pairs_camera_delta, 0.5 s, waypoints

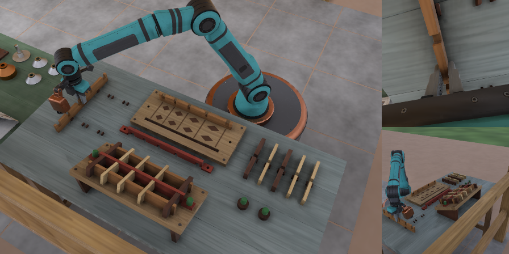R -470 -117 1497, 1 58 81, 88 38 -28, 12. Camera 1175, 0 -59 -81

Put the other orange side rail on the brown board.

position x=+11 y=-18 z=-34 rotation rx=+0.0 ry=+0.6 rz=+1.4 grip=-11
